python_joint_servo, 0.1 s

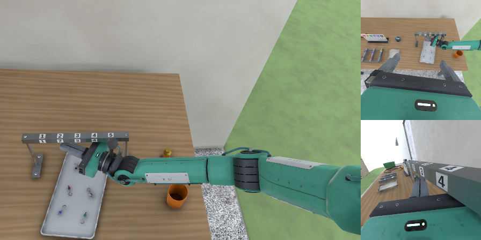R joints 29 26 -50 57 -122 -30 -15, 774 -244 120, 96 25 9, 25 -97 1, 1. L joints 46 34 -34 125 -121 80 2, 566 88 459, 49 -60 -63, -83 -54 -14, 110. Torso joints 837. Camera 327 65 902, 21 -61 -77, -85 -50 16
right.servo_j([0.512, 0.453, -0.880, 1.003, -2.127, -0.526, -0.254])
right.gripper.move(0.001)
left.servo_j([0.810, 0.601, -0.593, 2.177, -2.107, 1.396, 0.026])
left.gripper.move(0.110)
torso.move(0.837)

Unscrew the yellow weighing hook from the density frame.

right.servo_j([0.497, 0.436, -0.843, 1.010, -2.107, -0.514, -0.305])
right.gripper.move(0.000)
left.servo_j([0.810, 0.601, -0.593, 2.176, -2.107, 1.396, 0.026])
